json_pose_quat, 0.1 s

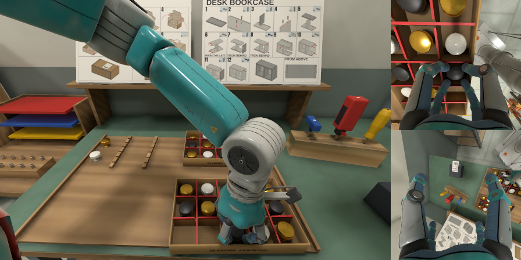R 496 -43 569, 24 -34 -91, 4 94 -34, 126, tips 0 -73 123, 72 0 123, 0 72 123, -72 0 123. L 339 94 50, 0 -1 -100, -14 -99 1, 35, tips 0 24 123, 25 0 124, 0 -24 123, -23 0 123. Base. Head 37 32. Camera 148 54 404, 68 51 -53, 60 -80 0
{"right": {"position": [0.496, -0.043, 0.569], "rotation": [0.124, 0.000, 0.977, -0.176], "gripper": 0.126, "thumb": [0.000, -0.073, 0.123], "index": [0.072, 0.000, 0.123], "middle": [0.000, 0.072, 0.123], "ring": [-0.072, 0.000, 0.123]}, "left": {"position": [0.339, 0.094, 0.050], "rotation": [0.006, 0.998, -0.068, 0.002], "gripper": 0.035, "thumb": [0.000, 0.024, 0.123], "index": [0.025, 0.000, 0.124], "middle": [0.000, -0.024, 0.123], "ring": [-0.023, 0.000, 0.123]}, "base": [0.000, 0.000, 0.000], "head": [0.647, 0.560]}

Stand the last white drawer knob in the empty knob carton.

{"left": {"position": [0.339, 0.093, 0.058]}}
